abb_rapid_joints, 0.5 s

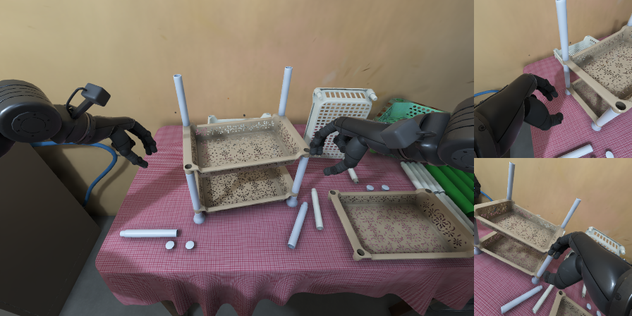R joints 97 68 -69 127 72 -59 54, 487 -176 228, 17 32 -93, 94 24 25, 34, tips 15 22 124, 24 71 125, 6 71 125, -10 40 66, -21 39 59. L joints 96 63 -72 110 80 -64 56, 543 215 190, -1 -41 -91, -100 0 2, 34, tips 15 -23 124, 24 -71 125, 7 -71 126, -10 -40 66, -21 -39 59. Torso joints 175. Base. Head 0 31. Camera 171 0 513, 75 0 -66, 0 -100 0
T_ROB_R: MoveAbsJ [97.2,68.2,-68.5,127.3,72.3,-59.3,53.6], vmax, fine, tool0;
T_ROB_R: g_MoveTo 34.1;
T_ROB_R: Set_thumb [14.7,22.1,123.9];
T_ROB_R: Set_index [23.8,71.0,125.0];
T_ROB_R: Set_middle [6.1,71.3,125.0];
T_ROB_R: Set_ring [-9.7,40.4,66.0];
T_ROB_R: Set_little [-20.9,39.4,59.3];
T_ROB_L: MoveAbsJ [96.0,63.4,-72.1,109.8,80.1,-63.5,56.5], vmax, fine, tool0;
T_ROB_L: g_MoveTo 33.7;
T_ROB_L: Set_thumb [15.3,-22.6,124.4];
T_ROB_L: Set_index [23.7,-71.2,125.2];
T_ROB_L: Set_middle [6.7,-71.3,125.6];
T_ROB_L: Set_ring [-9.6,-40.4,66.1];
T_ROB_L: Set_little [-21.3,-39.2,59.4];
Set_torso [175.0];
Set_base [0.0,0.0,0.0];
Set_head [0.0,31.5];

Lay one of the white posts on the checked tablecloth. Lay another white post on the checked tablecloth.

T_ROB_R: MoveAbsJ [93.1,63.9,-65.4,118.6,57.2,-54.9,91.1], vmax, fine, tool0;
T_ROB_R: g_MoveTo 34.3;
T_ROB_R: Set_thumb [14.8,21.9,123.9];
T_ROB_R: Set_index [23.8,71.5,125.8];
T_ROB_R: Set_middle [6.0,70.9,125.0];
T_ROB_R: Set_little [-20.7,39.4,59.4];
T_ROB_L: MoveAbsJ [90.6,59.5,-63.4,89.2,103.7,-52.6,41.7], vmax, fine, tool0;
T_ROB_L: g_MoveTo 33.9;
T_ROB_L: Set_thumb [15.5,-23.2,124.5];
T_ROB_L: Set_index [23.7,-71.7,125.2];
T_ROB_L: Set_middle [6.7,-71.4,125.6];
T_ROB_L: Set_ring [-9.6,-40.4,66.2];
T_ROB_L: Set_little [-21.0,-39.1,59.5];
Set_torso [176.1];
Set_base [0.0,0.1,0.0];
